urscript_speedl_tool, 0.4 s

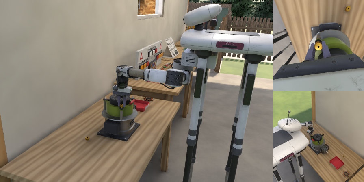R -73 611 1460, -1 100 0, -98 -1 21, 23. Base. Camera 850, 1 33 94, 100 -3 0

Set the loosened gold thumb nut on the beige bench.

speedl(in_tool([0.000, -0.001, -0.011, 0.00, 0.00, -0.06]), a=5)
rq_move(227)
set_base([0.000, 0.000, 0.000])
